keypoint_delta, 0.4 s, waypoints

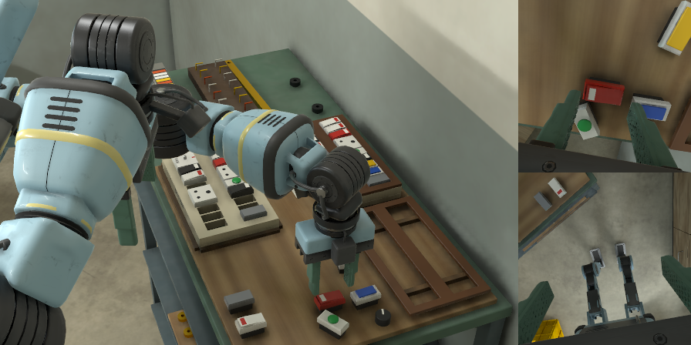R -156 575 701, 0 100 0, -7 0 -100, 110. L 102 860 843, 0 100 -1, 95 1 31, 49. Base. Camera 934, -1 60 80, 100 2 0

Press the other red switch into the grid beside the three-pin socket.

R500500500 L498533499501499503503499498
